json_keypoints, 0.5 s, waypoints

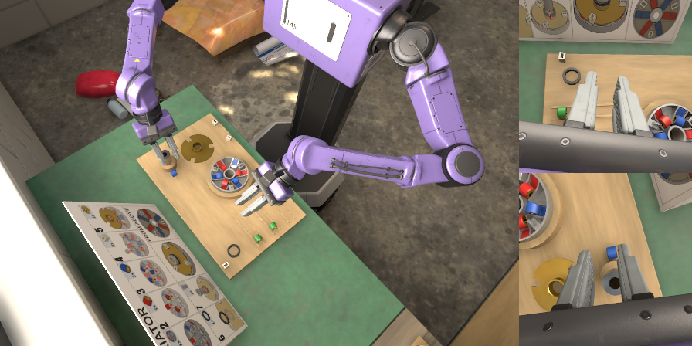R 588 -91 885, 12 43 -89, 96 -26 0, 29. L 564 172 923, 73 -26 -64, -33 -95 1, 22. Base. Camera 791 377 1714, -36 -27 -89, -67 74 5
{"right": {"points": [573.4, -143.4, 992.3, 564.4, -84.8, 885.2, 611.3, -97.6, 885.3]}, "left": {"points": [477.0, 202.6, 999.2, 557.3, 152.2, 922.8, 570.8, 191.4, 922.3]}, "base": [0.0, 0.0, 0.000]}

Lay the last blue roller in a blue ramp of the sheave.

{"right": {"points": [584.1, -127.2, 957.3, 571.9, -72.0, 848.7, 619.8, -83.4, 848.7]}, "left": {"points": [486.4, 226.8, 987.7, 570.1, 183.0, 910.8, 580.6, 223.2, 910.6]}, "base": [0.1, 0.0, 0.000]}
